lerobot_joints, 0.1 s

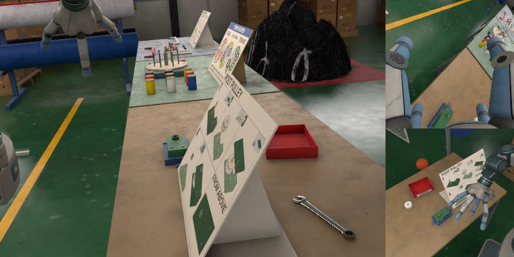R joints 68 -64 -6 114 -72 36 69, 395 102 357, 10 77 -63, 99 -15 -2, 160, tips 0 -93 158, 93 0 158, 0 93 158, -93 0 158. Torso joints 584. Base. Camera 245 -958 471, 36 87 -35, 91 -41 -8
{"j1.pos": 68.0, "j2.pos": -64.3, "j3.pos": -5.5, "j4.pos": 113.7, "j5.pos": -72.4, "j6.pos": 35.7, "j7.pos": 69.1, "grip.pos": 100, "thumb_x.pos": 0.0, "thumb_y.pos": -93.3, "thumb_z.pos": 157.6, "index_x.pos": 93.1, "index_y.pos": 0.0, "index_z.pos": 157.6, "middle_x.pos": 0.0, "middle_y.pos": 93.1, "middle_z.pos": 157.6, "ring_x.pos": -93.1, "ring_y.pos": 0.0, "ring_z.pos": 157.6, "t1.pos": 584.1, "forward.pos": 0.0, "left.pos": 0.0, "turn_left.pos": 0.0}

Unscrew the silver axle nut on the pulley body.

{"j1.pos": 67.9, "j2.pos": -64.1, "j3.pos": -5.3, "j4.pos": 113.5, "j5.pos": -72.5, "j6.pos": 35.7, "j7.pos": 69.1, "grip.pos": 100, "thumb_x.pos": 0.0, "thumb_y.pos": -93.3, "thumb_z.pos": 157.6, "index_x.pos": 93.1, "index_y.pos": 0.0, "index_z.pos": 157.6, "middle_x.pos": 0.0, "middle_y.pos": 93.1, "middle_z.pos": 157.6, "ring_x.pos": -93.1, "ring_y.pos": 0.0, "ring_z.pos": 157.6, "t1.pos": 584.1, "forward.pos": 28.0, "left.pos": -0.2, "turn_left.pos": -1.1}
